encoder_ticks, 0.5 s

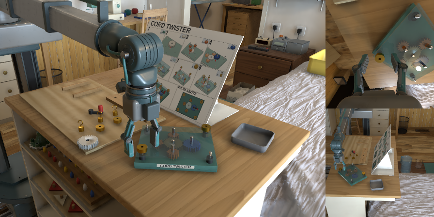R joints 1 85 215 215 0 -85 8, 936 -21 59, 0 0 -100, 16 99 0, 60. Torso joints 675. Base. Camera 1342 -390 430, -61 66 -44, 73 69 2
2063,3015,215,215,2047,1081,2136,60,675,0,0,2048

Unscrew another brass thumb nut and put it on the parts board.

2063,3015,214,214,2046,1084,2989,60,675,0,0,2048
